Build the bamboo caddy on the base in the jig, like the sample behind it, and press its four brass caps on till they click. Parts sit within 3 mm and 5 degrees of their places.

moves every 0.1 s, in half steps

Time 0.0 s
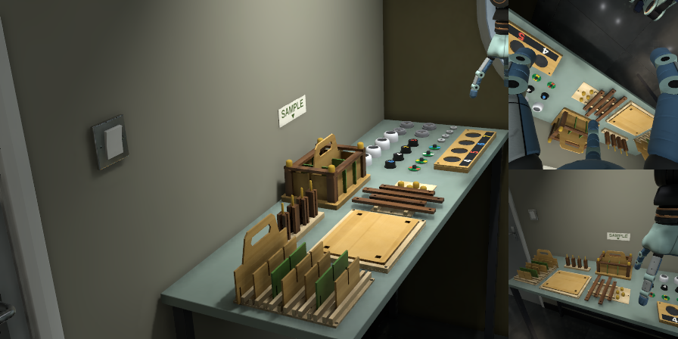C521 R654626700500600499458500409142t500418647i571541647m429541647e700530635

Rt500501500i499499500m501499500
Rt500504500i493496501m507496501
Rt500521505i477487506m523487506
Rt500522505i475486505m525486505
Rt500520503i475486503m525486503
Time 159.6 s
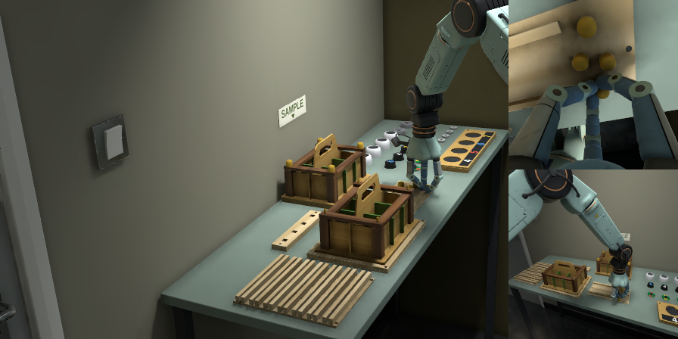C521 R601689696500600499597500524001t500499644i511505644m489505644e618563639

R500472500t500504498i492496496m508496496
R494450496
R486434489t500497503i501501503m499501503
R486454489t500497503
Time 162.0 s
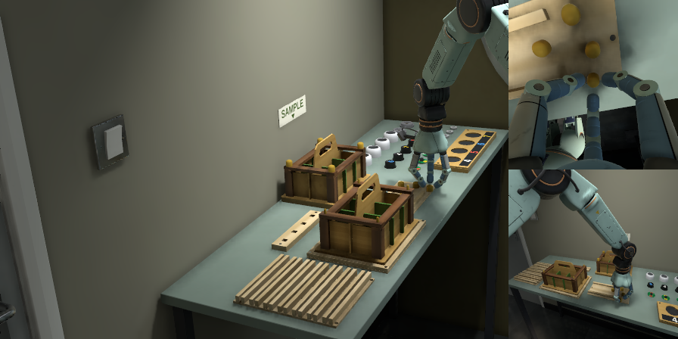C521 R605686697500600499597500525026t500479646i518510647m482510647e621561638

R500522500
R500516500
R500508500
hold
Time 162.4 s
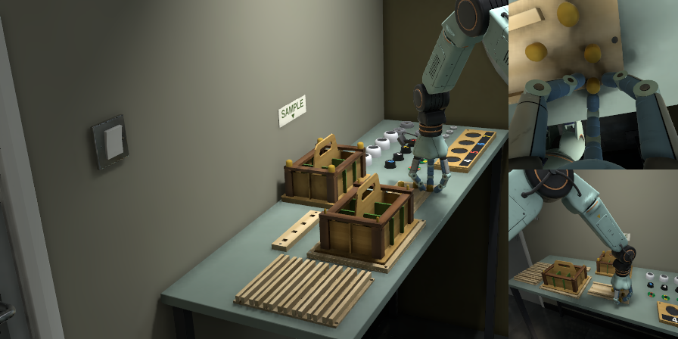C521 R605689697500600499597500525026t500479646i518510647m482510647e620563640

hold
Rt500504500i495498500m505497500
hold
Rt500504500i495498500m505497499
Rt500504500i495497500m506497499
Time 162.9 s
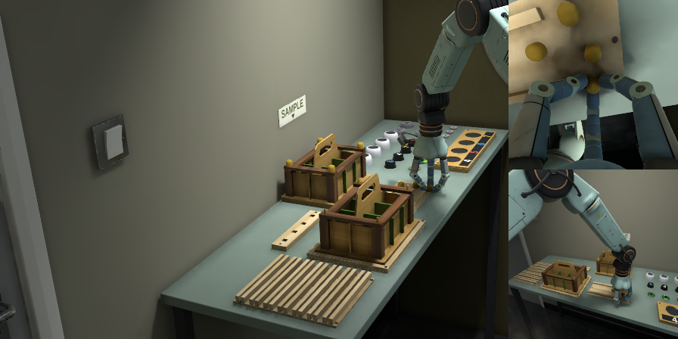C521 R605689697500600500597500525016t500484646i514508647m486508647e620563640

Rt500504500i495497500
Rt500501500i498498499m502499499
R500502500t500504498i493496496m506496496
Rt500508495i489493492m511494493
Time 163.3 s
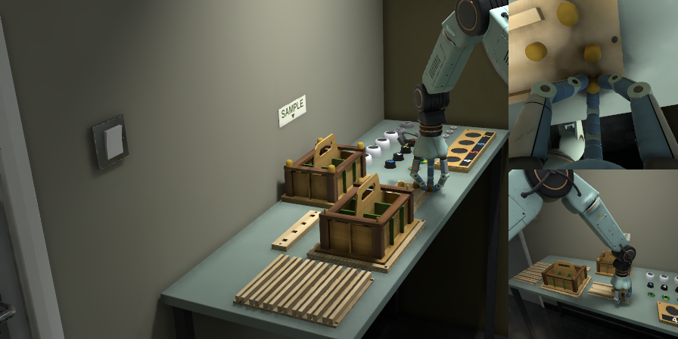C521 R605689697500600500597500525013t500485647i513507647m488507646e620563640

R500500500t500510495i488493493m512493493
R500488500
R497474499t500509496
R487460491
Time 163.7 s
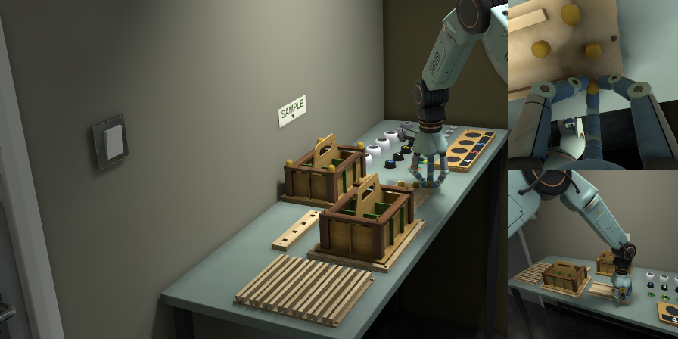C521 R605685697500600500597500525012t500485646i512507646m488506646e621562639

R471452481
R449454465
R431462452
R422464447
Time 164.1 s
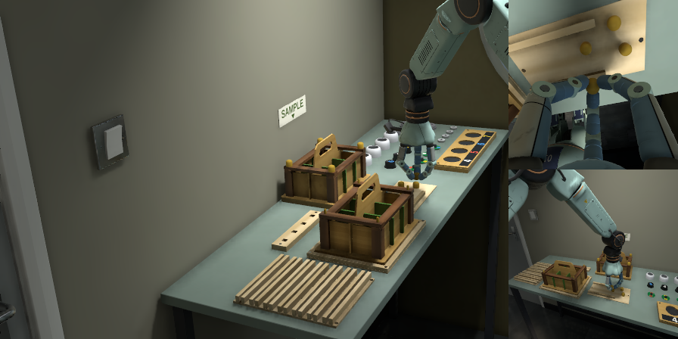C521 R593676689500600500597500525012t500485646i512507646m488506646e617555630

R422464447
R421462445
R423464444
R421464445
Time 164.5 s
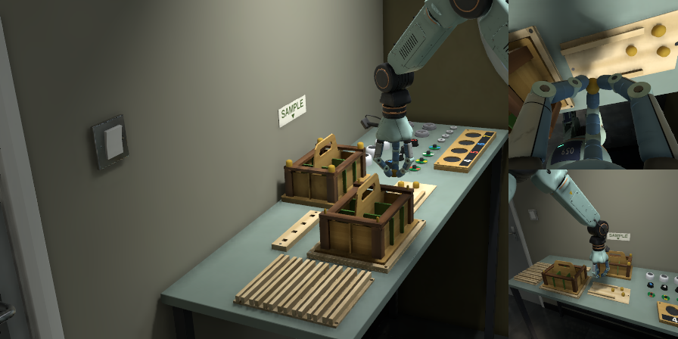C521 R576668676501600500597499525012t500485646i512507646m488506646e612550621

R422464447
R421462445
R425464448
R432470453
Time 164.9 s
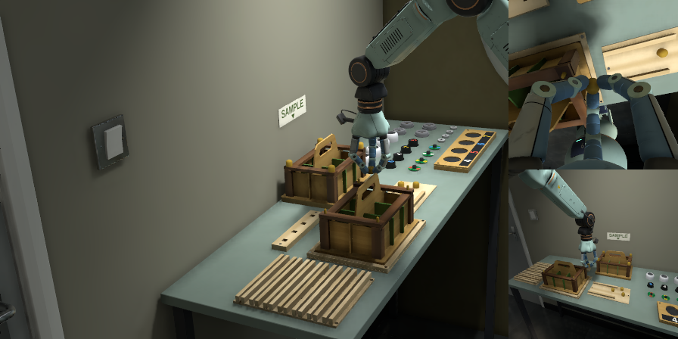C521 R559660665501600500597499525012t500485646i512507646m488506646e607547613

R442478460
R463498476
R486516489
R496514497i489495494m511493494
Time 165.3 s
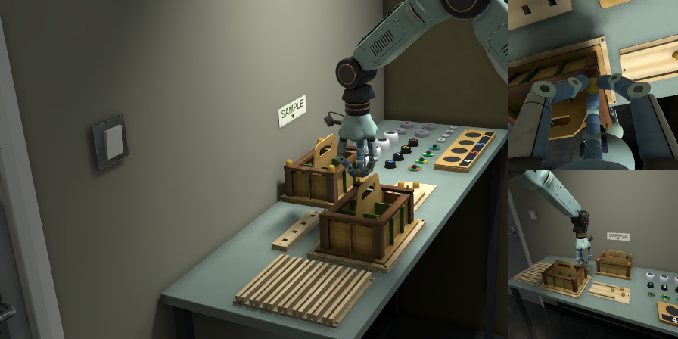C521 R553660660501600500597499525012t500485646i512507646m488506646e604548610

hold
R500502500
hold
hold
hold
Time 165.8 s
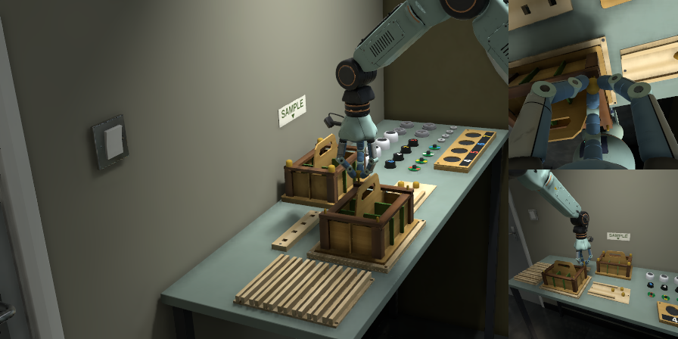C521 R553660660500600500597500525012t500485646i512507646m488506646e604548610

hold
R501502502
R501506502
R501508502
R500510500
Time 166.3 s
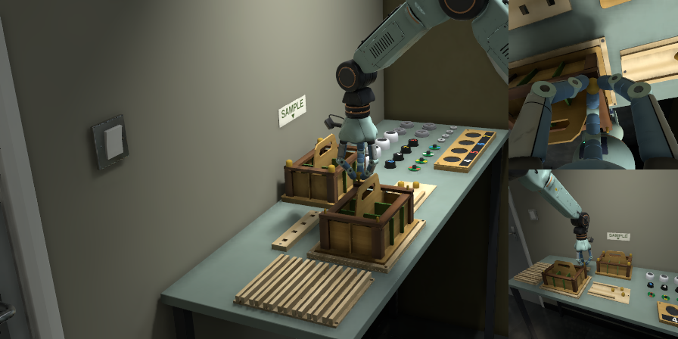C521 R553662660500600500597500525012t500485646i512507646m488506646e604549611

R500512500
R500512500
R500508500
hold
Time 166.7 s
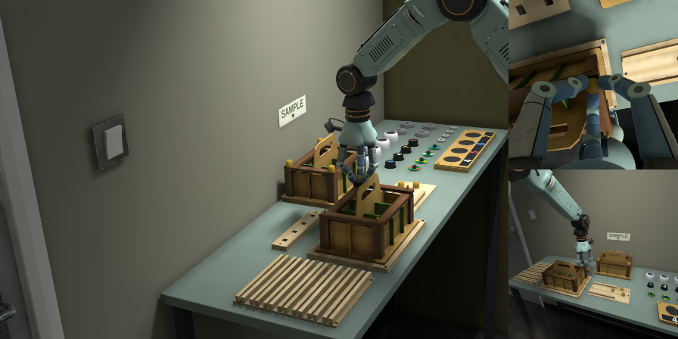C521 R553664660500600500597500525012t500485646i512507646m488506646e603550612

hold
hold
Rt500505498i495497497m506496497
Rt500501500i499500500m501500500
Rt500498500i502501500m498501500
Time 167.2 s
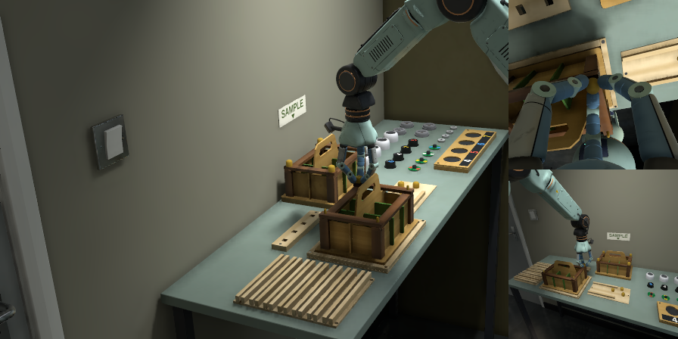C521 R553664660500600500597500525014t500484647i513508646m487507647e603550612

Rt500496500i503502500m496502500
Rt500496500i503502500
Rt500497500i503502500m497502500
Rm497502500
